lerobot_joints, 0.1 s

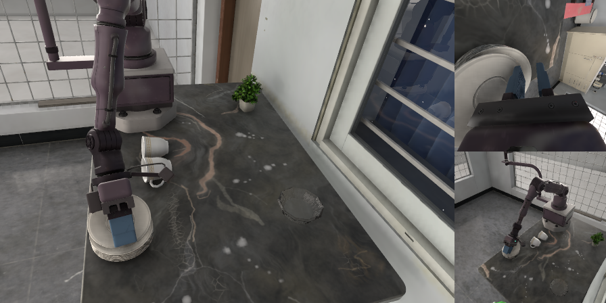R joints 6 58 -9 100 142 28 -62, 525 -85 806, 71 6 -71, 70 7 71, 24. Camera 911 -66 1302, -73 31 -61, 33 94 9
{"j1.pos": 6.3, "j2.pos": 58.3, "j3.pos": -9.1, "j4.pos": 99.7, "j5.pos": 142.0, "j6.pos": 28.3, "j7.pos": -61.7, "grip.pos": 25}

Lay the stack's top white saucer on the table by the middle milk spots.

{"j1.pos": 6.2, "j2.pos": 56.5, "j3.pos": -9.5, "j4.pos": 102.0, "j5.pos": 141.9, "j6.pos": 28.9, "j7.pos": -61.8, "grip.pos": 26}
